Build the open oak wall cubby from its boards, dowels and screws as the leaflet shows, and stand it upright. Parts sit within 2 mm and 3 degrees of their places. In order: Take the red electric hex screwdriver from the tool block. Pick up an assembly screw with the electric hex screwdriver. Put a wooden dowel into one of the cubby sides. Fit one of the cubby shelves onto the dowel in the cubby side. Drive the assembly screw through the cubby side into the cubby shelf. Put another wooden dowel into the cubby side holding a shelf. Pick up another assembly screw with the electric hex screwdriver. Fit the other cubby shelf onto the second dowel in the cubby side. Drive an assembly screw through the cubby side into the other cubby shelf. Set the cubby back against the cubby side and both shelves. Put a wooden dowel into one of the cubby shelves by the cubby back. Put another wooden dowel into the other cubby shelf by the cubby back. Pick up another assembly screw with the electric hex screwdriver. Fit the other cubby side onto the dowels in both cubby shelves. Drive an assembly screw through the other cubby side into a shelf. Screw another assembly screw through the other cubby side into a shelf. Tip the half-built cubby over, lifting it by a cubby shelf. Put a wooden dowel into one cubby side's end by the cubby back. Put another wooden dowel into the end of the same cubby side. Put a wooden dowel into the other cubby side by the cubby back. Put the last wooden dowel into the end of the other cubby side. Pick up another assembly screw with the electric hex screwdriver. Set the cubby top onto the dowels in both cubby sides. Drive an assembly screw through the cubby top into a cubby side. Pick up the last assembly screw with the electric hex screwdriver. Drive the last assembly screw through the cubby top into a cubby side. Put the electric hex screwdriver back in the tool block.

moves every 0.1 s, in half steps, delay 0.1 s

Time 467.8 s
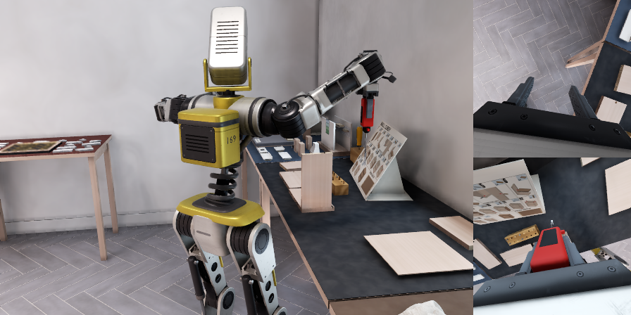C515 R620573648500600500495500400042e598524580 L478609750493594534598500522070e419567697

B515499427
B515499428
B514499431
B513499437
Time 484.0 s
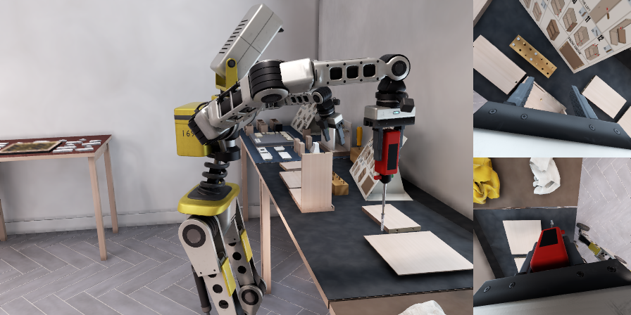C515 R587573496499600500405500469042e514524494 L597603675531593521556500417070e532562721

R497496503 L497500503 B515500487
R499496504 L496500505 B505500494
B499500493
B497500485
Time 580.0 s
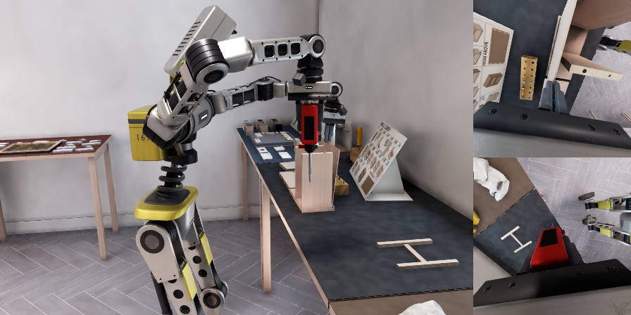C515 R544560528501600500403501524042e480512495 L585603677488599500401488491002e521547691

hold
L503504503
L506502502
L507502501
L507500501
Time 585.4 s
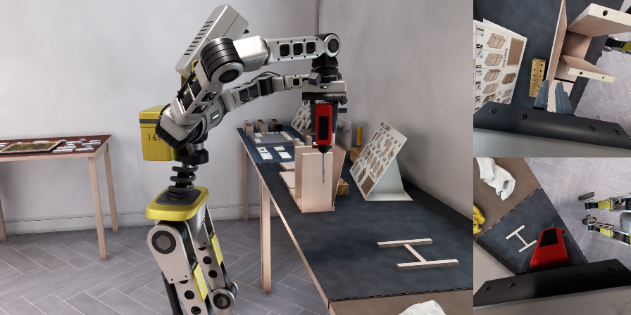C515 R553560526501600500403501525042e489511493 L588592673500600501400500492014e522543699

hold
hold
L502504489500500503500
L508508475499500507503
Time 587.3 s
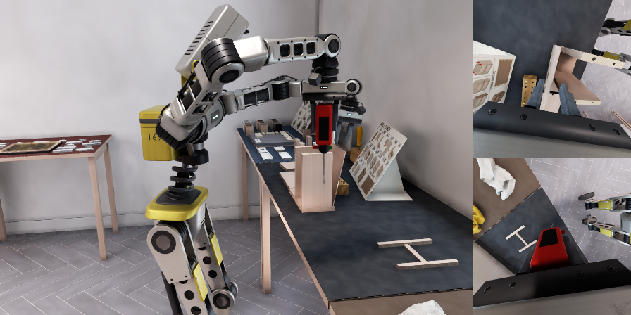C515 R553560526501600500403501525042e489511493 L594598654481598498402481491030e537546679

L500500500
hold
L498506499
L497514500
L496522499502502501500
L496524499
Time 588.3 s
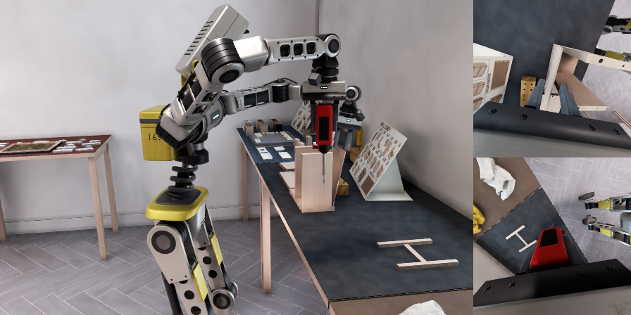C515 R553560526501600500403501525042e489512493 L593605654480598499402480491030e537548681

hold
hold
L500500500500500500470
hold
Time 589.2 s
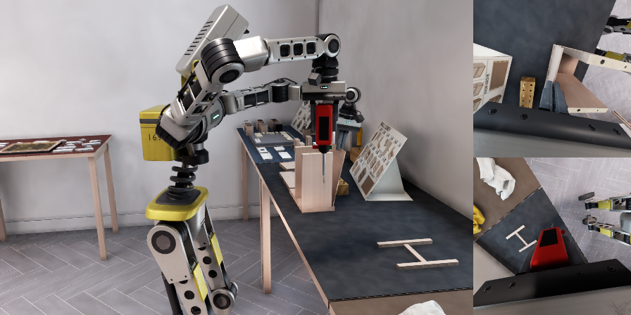C515 R553560526501600500403501525042e489512494 L593606654480598499402480491002e536549681

L484498500502500491500
L480498499501502490500
L479500497501502490500
L479500497501500490500
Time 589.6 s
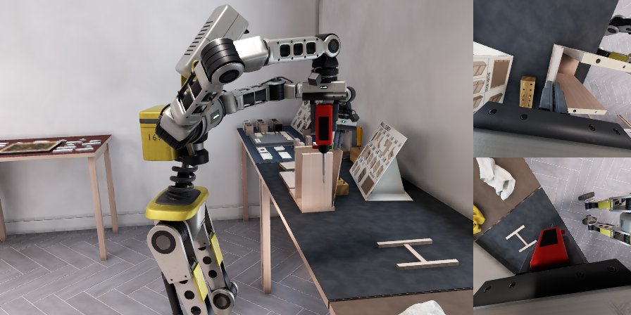C515 R553560526501600500403501525042e489512493 L590605654487599499401487491002e533548686

L479500497502500491500
L479500497501502493500
L477500499501502493500
L479500497502500491500
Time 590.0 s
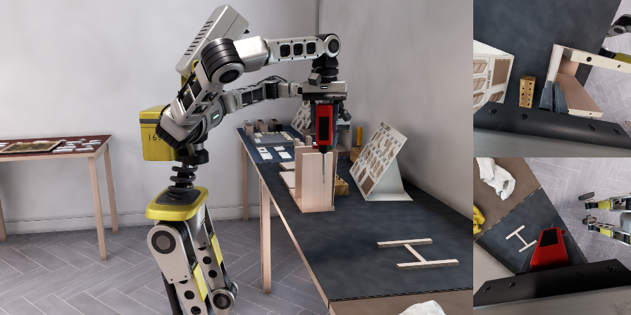C515 R553560526501600500403501525042e489512493 L585605653495600500401495491002e529547693

L480500499501500493500
L489500498
L496500499500502500512
L496500499
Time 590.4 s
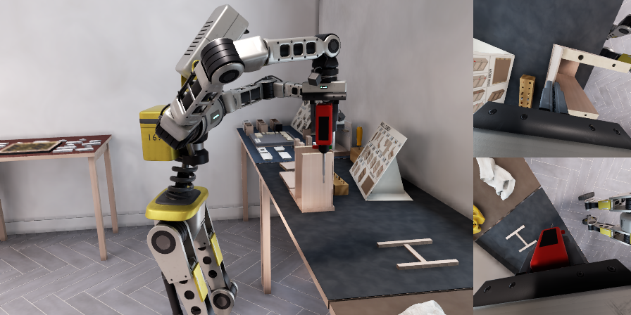C515 R553560526501600500403501525042e489512493 L582605653500600501400500491002e525547697

L493500499
L492498501
L494498500
L497500500
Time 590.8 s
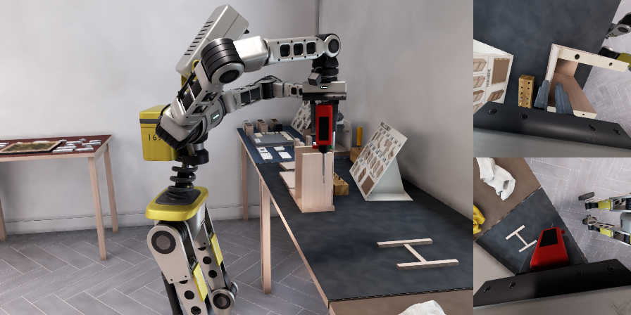C515 R553560526501600500403501525042e489512493 L580605653500600501400500492014e525547697

L498498499
L498490499
L500480500
L500468500e497480497
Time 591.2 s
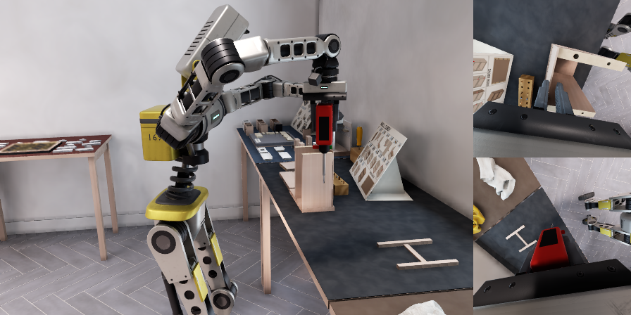C515 R553560526501600500403501525042e489512494 L580603652499600501400500492014e525547698

L500462500e497480497
L502460501
L502466501
L500480500
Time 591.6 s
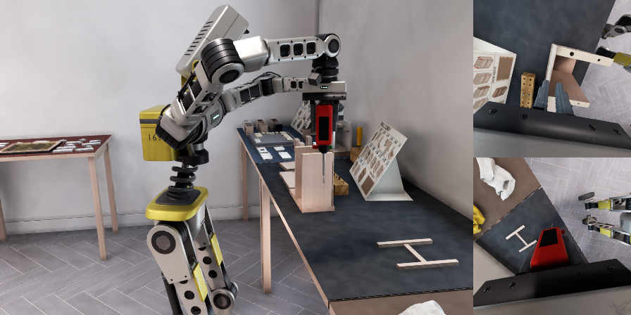C515 R553560526501600500403501525042e489512494 L580595653499600501400500492014e524543697

hold
L500498500
hold
hold
B506500500
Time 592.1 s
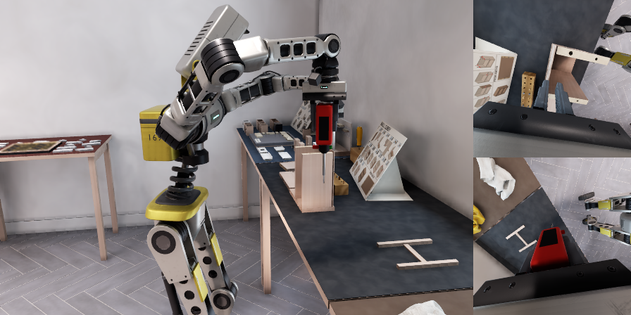C515 R553560526501600500403501525042e489512494 L580593652499600501400499492014e524542697

B514500500
B515500500
B508500500
hold
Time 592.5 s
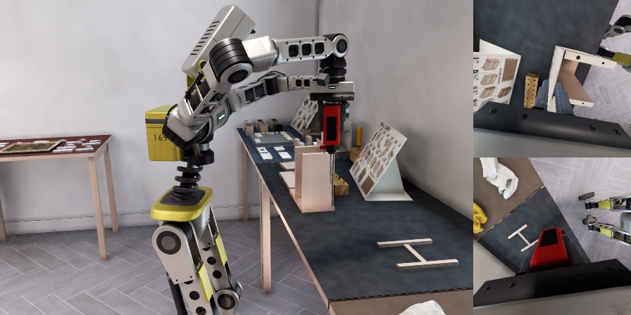C515 R559561525500600500403500525042e493512493 L586594651499600501400499492014e529542696

hold
hold
hold
hold
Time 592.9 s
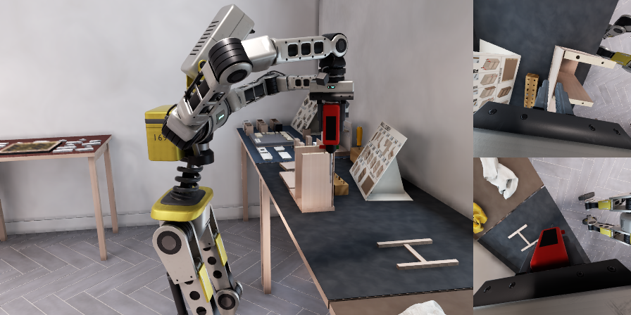C515 R558560525501600500403501525042e493512493 L585593652499600501400499492014e529542696

hold
hold
L518502500
L540508506
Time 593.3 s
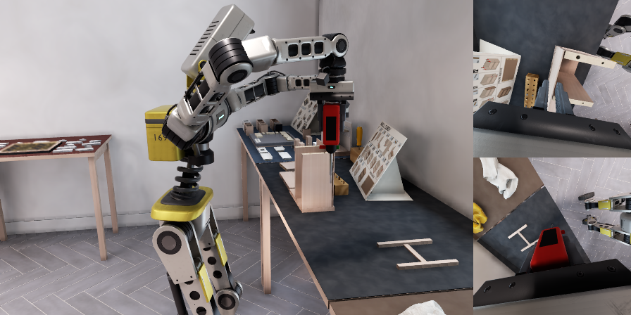C515 R558560525501600500403501525042e493512493 L586593652499600501400499492014e529542696

L555524521
L563544541500500500508
L558562552
L547574556
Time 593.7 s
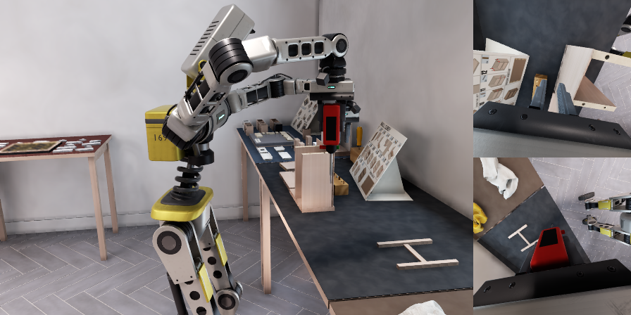C515 R558560525501600500403501525042e493512493 L598600658499600501400499492022e534545691

L534584558
L526588559e505534497
L517590557e505534497
L510592553500498497500
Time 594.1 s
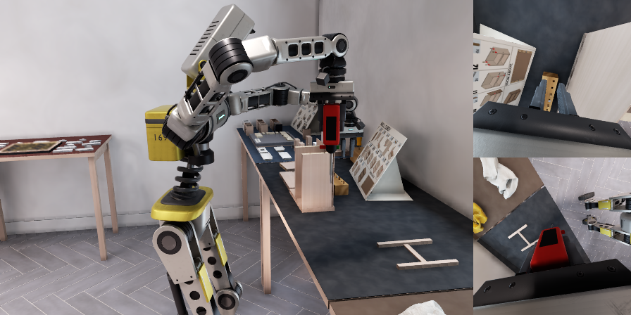C515 R558560525501600500403501525042e493512493 L605619671499600501400499492022e537553689

L504592551500496497500
L499584547498496499500
L497566534
L497544521500498500500
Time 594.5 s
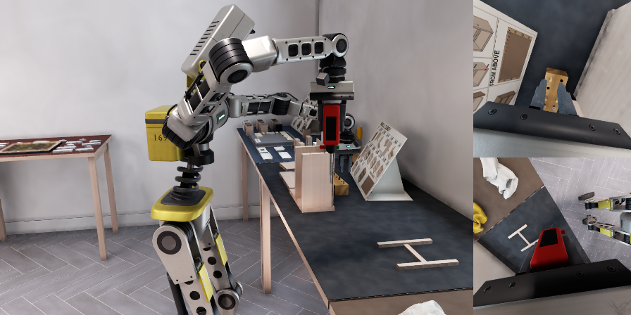C515 R558560525501600500403501525042e493512493 L606639681499600500401499489022e537563688

L499522510501498498500
hold
hold
hold
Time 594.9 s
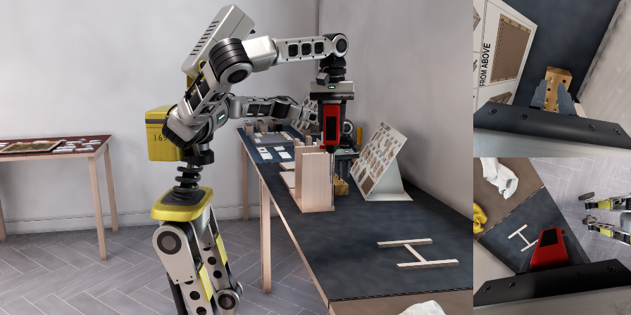C515 R558560525501600500403501525042e493512493 L606643683500600500401500488022e537566688

L502512501
L503526500
L501530498
L500526500
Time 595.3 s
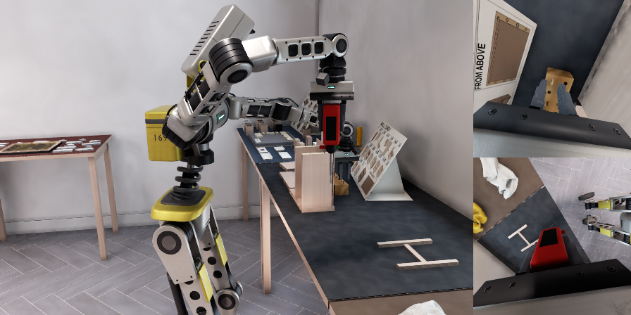C515 R558560525501600500403501525042e493512493 L606646683500600500401500488022e537568687

L500516500
hold
hold
L500498500500500500478
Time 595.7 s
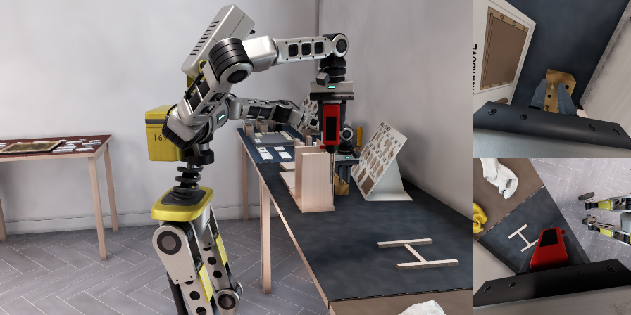C515 R558560525501600500403501525042e493512493 L606649683500600500401500489022e538570685

hold
L499500502
hold
hold
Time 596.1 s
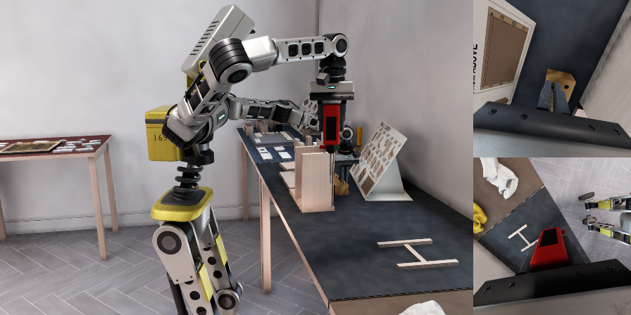C515 R558560525501600500403501525042e493512493 L606649683500600500401500488006e538570685

L500500500
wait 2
L500482500
L500462500e499470510
L498440499e496462517
L497424495e488462524
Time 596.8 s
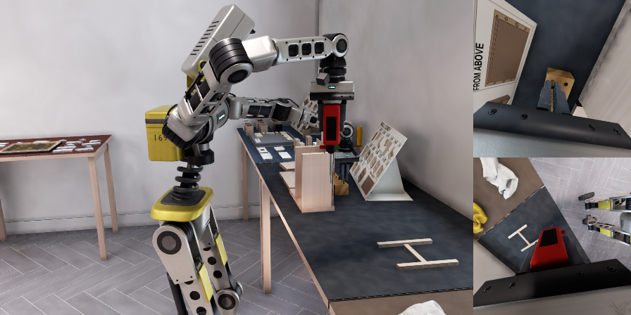C515 R558560525501600500403501525042e493512493 L606645683500600500401500489006e538567687

L494410492e486456525
L490402487e485450521
L487400478
L481402470
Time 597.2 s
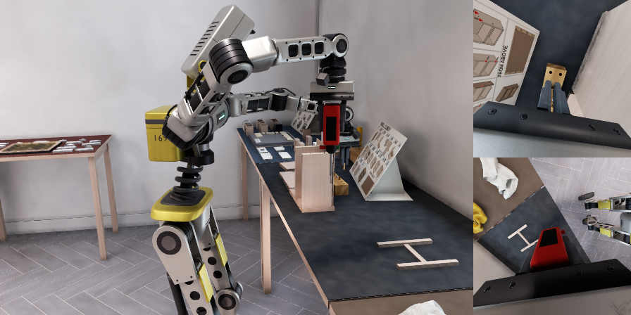C515 R558560525501600500403501525042e493512493 L605626681501600500401501488006e534557692

L474408462
L470414455
L463420445
L460430436e488466505
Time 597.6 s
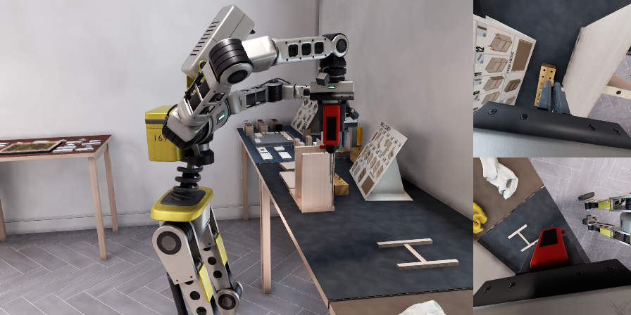C515 R558560525501600500403501525042e493512493 L599605673501600500401501488006e531549696

L455440430e492468501
L450452423e497478497
L447466417e500482494
L446480416e502482491
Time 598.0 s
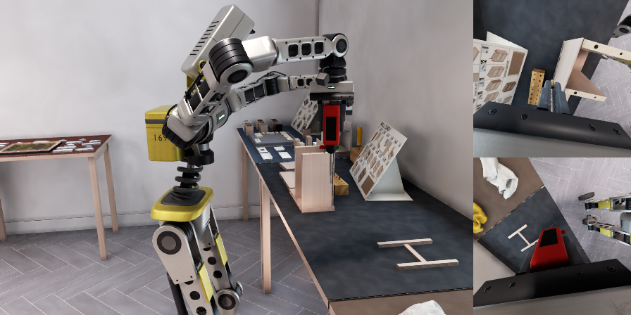C515 R558560525501600500403501525042e493512493 L589592658501600501401501488006e529543696

L447502420
L454518428
L468528449
L482530472
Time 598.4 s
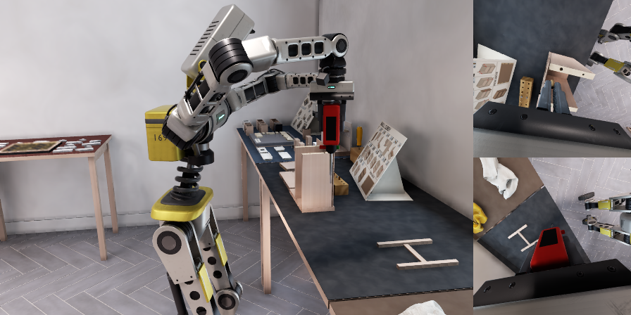C515 R558560525501600500403501525042e493512493 L578591640500600501401500488006e530540694

L492520488
hold
hold
L499510502
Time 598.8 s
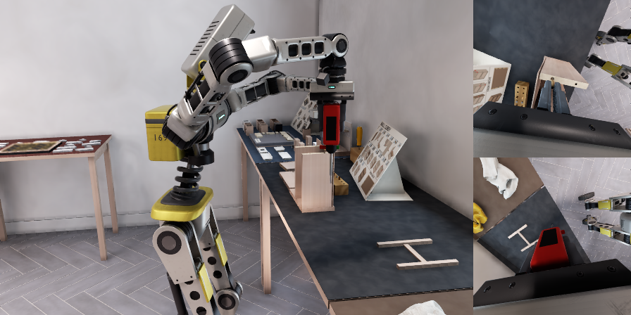C515 R558560525501600500403501525042e493512493 L576595636500600500401500488006e531542693

L499520502
L499524502
L500522503
L499514502
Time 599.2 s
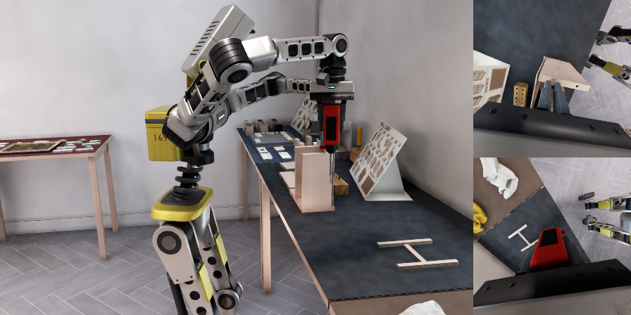C515 R558560525501600500403501525042e493512493 L575599636500600500401500488006e531543693

hold
hold
L499504502
L500500500500500503511
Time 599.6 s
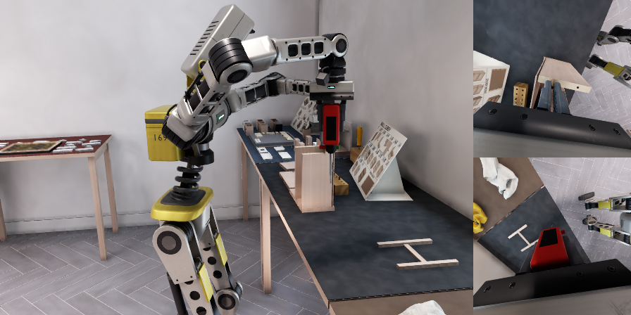C515 R558560525501600500403501525042e493512493 L575599636501600500401501488006e531544694

L500498500
L500498500500500500500
hold
L499498502
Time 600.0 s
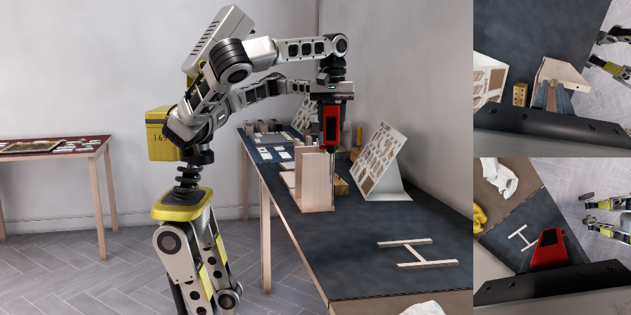C515 R558560525501600500403501525042e493512493 L575599636500600500401500488017e531544693

L500492500
L500486500
L500484500
L500484500
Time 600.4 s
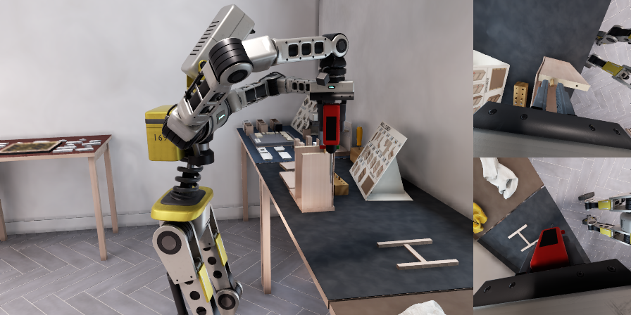C515 R558560525501600500403501525042e493512493 L575597636500600500401500488017e531543693

hold
hold
L500500500500500500483
hold
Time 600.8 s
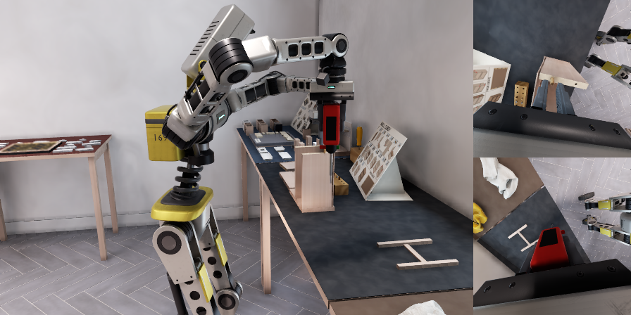C515 R558560525501600500403501525042e493512493 L575596636500600500401500488017e531542693

hold
hold
L500502500
L500512500
L499522502e499500502
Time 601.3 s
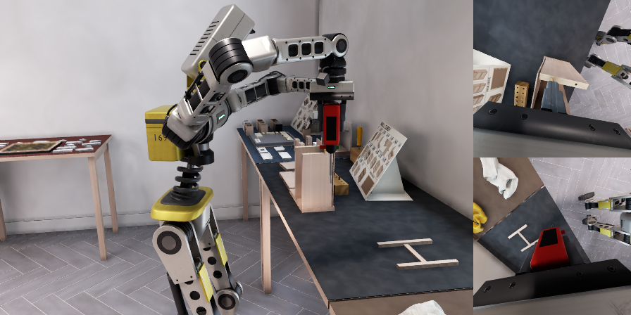C515 R558560525501600500403501525042e493512493 L575596636500600500401500488000e531542693

L499528502
L499534502
L499542502
L499546502
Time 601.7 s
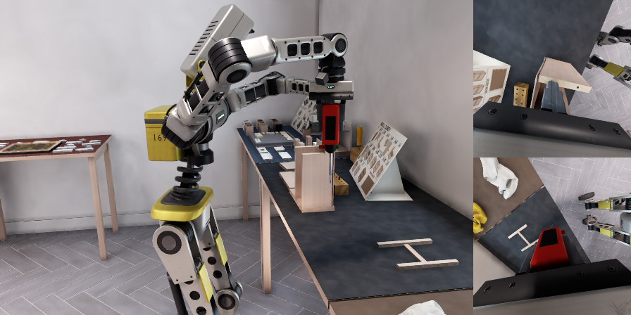C515 R557560525501600500403501525042e493512493 L575599636501600500401501488000e531543694

L499542502
hold
hold
hold
L497544500
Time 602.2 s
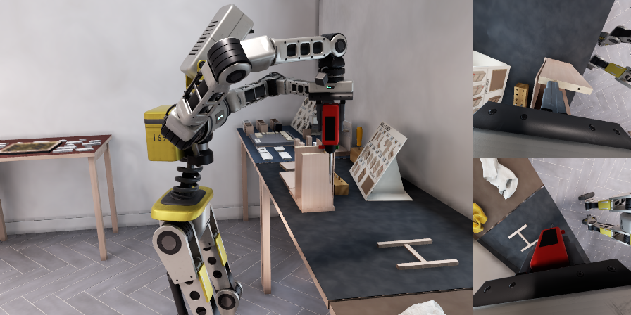C515 R557560525501600500403501525042e493512493 L576600636502600500401502488000e531544694

L499548502
L497546503
hold
hold
L499508502500500503500
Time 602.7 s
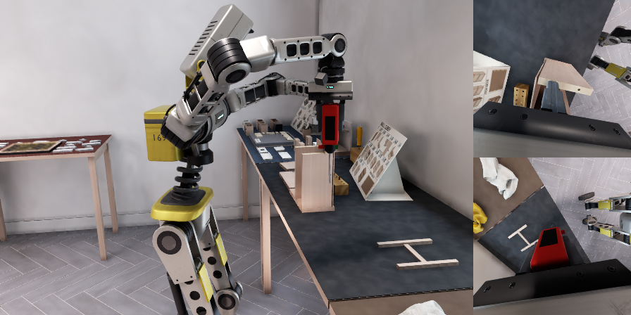C515 R557560525501600500403501525042e493512493 L576601636502600500401502488000e531544694

L500474500500500500500
L500456500
L497456500
L500476500
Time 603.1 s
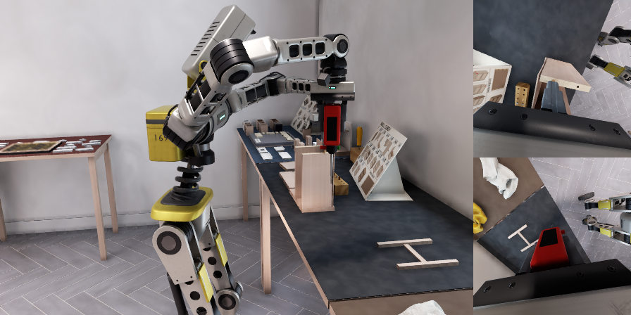C515 R558560525501600500403501525042e493512493 L576596636502600500401502488000e531543694

hold
L500500500
hold
hold
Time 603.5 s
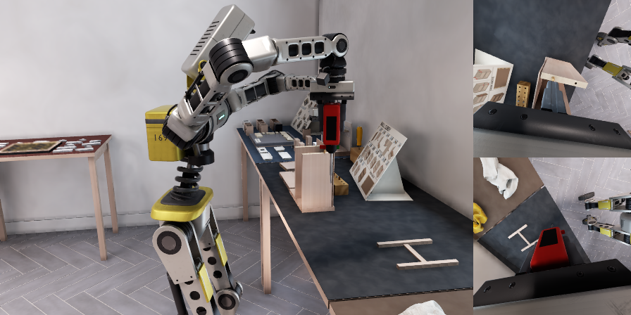C515 R558560525501600500403501525042e493512493 L576593636502600500401502488000e531542694

hold
B503500505
B512500518
B525501535
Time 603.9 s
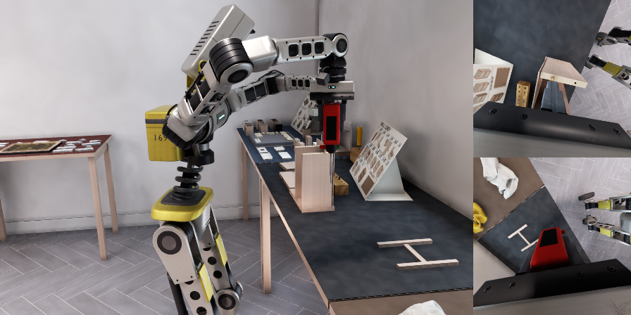C515 R558560526501600500403501524042e494512493 L576593637502600500401502488000e531542694

L505504504 B536502550
R507502504 B542502559
L500502503 B544502561
B540502556
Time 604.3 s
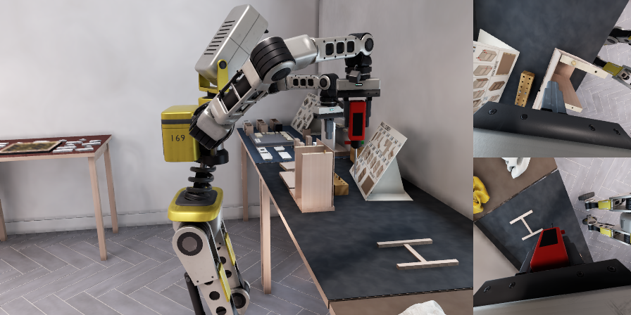C515 R582560540501600500401501511042e522512498 L583593652502600500403502474000e530542703

B532502546
B521501530
L497498497 B508500512
R494496495
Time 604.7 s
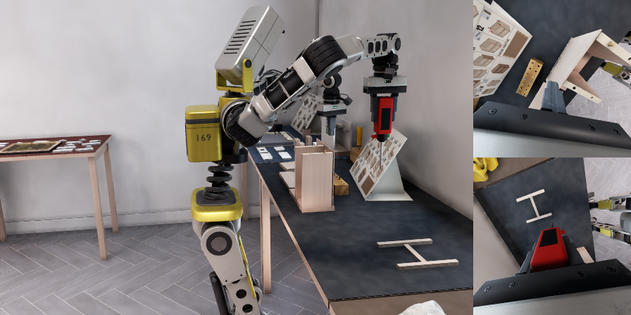C515 R603561558500600500400500496042e550512508 L588594669502600500408502461000e528542711

hold
hold
hold
hold
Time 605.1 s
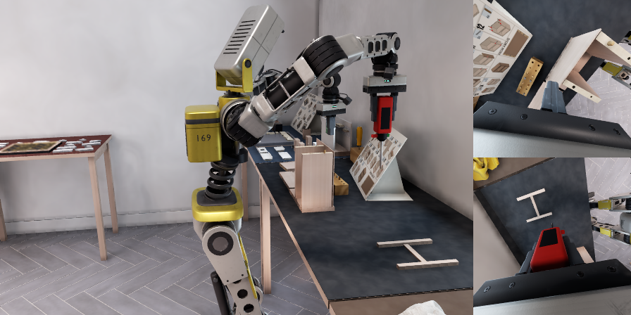C515 R602560557501600500400501496042e550512507 L587593668502600500408502461000e528542711

hold
L506502511500508500500
L515506526500518500500
L522516548500528503500
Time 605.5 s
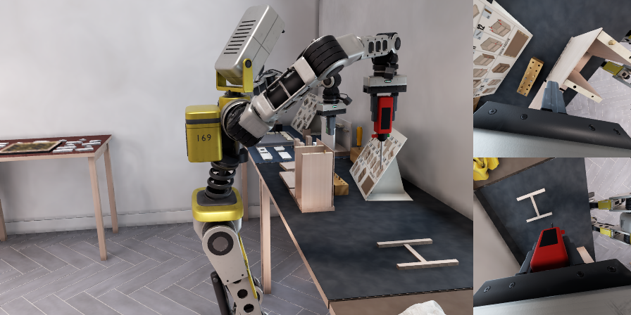C515 R602560557501600500400501496042e550512508 L588593669502600500407502463000e528542711

L529528567500532503500
L533542576500528503500
L530550579500520500510
L527558576500510500500
